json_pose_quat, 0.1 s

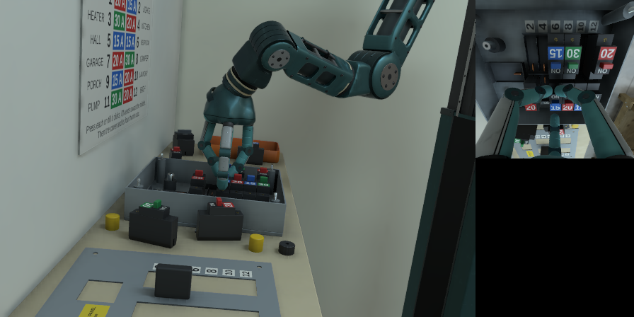R 495 146 76, 0 2 -100, -77 64 1, 39, tips 0 -13 149, 8 4 153, -53 31 154. Base. Camera 605 980 300, -15 -96 -23, -99 13 10
{"arm": {"position": [0.495, 0.146, 0.076], "rotation": [0.003, -0.424, 0.905, 0.009], "gripper": 0.039, "thumb": [0.000, -0.013, 0.149], "index": [0.008, 0.004, 0.153], "middle": [-0.053, 0.031, 0.154]}, "base": [0.000, 0.000, 0.000]}

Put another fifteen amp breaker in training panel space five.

{"arm": {"position": [0.495, 0.146, 0.077], "gripper": 0.034, "thumb": [0.000, -0.008, 0.152], "index": [0.005, 0.002, 0.152], "middle": [-0.053, 0.030, 0.154]}}
